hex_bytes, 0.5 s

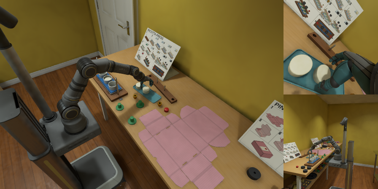R 29 842 931, 0 100 0, 89 0 46, 64, tips 12 1 104, 20 78 106, 6 78 106. Base. Camera 1780, 0 71 71, 100 0 0

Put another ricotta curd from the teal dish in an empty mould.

7F18008FA800800800322800800800800800800800800800800800800
